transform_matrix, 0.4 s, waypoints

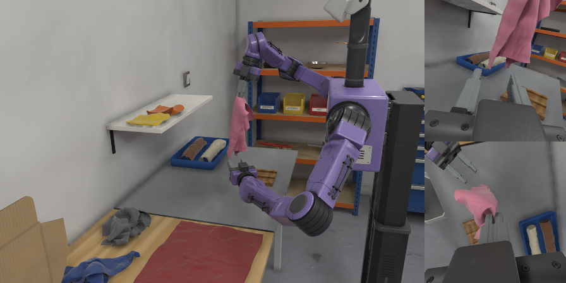R 464 -78 437, 27 19 -94, 96 -11 26, 2. L 457 25 187, 48 -87 10, -87 -48 0, 42. Base. Camera 148 1323 732, 28 -90 -32, -96 -29 -3
right matrix: 0.053 0.960 0.273 0.464 0.977 -0.107 0.185 -0.078 0.207 0.257 -0.944 0.437; gripper: 0.002
left matrix: -0.042 -0.875 0.483 0.457 0.085 -0.485 -0.871 0.025 0.995 0.004 0.095 0.187; gripper: 0.042
base: 0.000 0.000 0.000

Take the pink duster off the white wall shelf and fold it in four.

right matrix: 0.055 0.961 0.273 0.465 0.977 -0.109 0.186 -0.078 0.208 0.256 -0.944 0.436; gripper: 0.000
left matrix: -0.031 -0.933 0.359 0.492 0.088 -0.360 -0.929 -0.019 0.996 0.003 0.094 0.195; gripper: 0.039
